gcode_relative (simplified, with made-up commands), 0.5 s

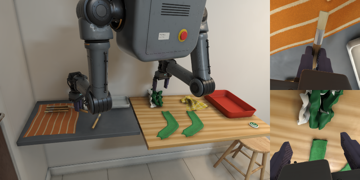R 250 -302 160, 0 0 -100, 0 -100 0, 94. L 382 240 60, 0 -1 -100, 58 -81 0, 13. Base. Camera -581 484 687, 74 -51 -45, -54 -84 8

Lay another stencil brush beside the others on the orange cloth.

T2 G91 G1 X51.3 Y79.4 Z-0.1 A0.1 B0.1 C20.7 S8.0
